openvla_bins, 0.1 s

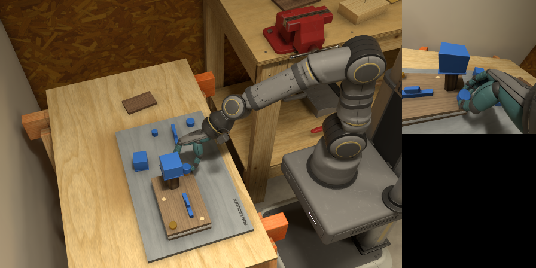R -39 86 1172, -14 93 35, -96 -22 20, 20, tips 13 22 104, 20 55 105, 6 55 105. Base. Camera 1776, -2 -64 -77

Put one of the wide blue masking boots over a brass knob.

128 129 127 131 128 128 16 128 128 128 128 128 128 128 128 128 128 128 128
